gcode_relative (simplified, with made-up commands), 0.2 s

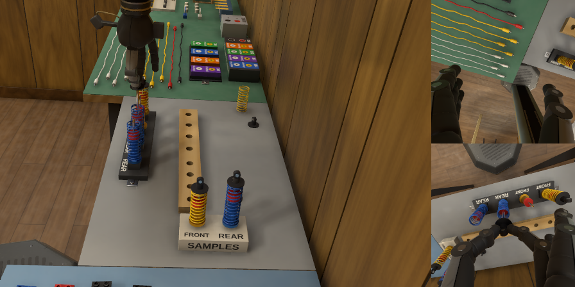R 420 -111 1017, 0 0 -100, 38 93 0, 9, tips 0 -13 145, 23 85 142, 0 13 146, -23 78 145. L 445 276 1080, 0 0 -100, 0 -100 0, 126, tips 0 76 145, 23 -74 147, 0 -74 147, -23 -74 147. Base. Camera 312 -1001 1451, 27 79 -55, 96 -27 8

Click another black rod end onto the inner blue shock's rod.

T1 G91 G1 X0.0 Y0.0 Z0.0 A0.0 B0.0 C0.0 S0.0
T1 M100 (middle) 0.0 -1.8 -0.4
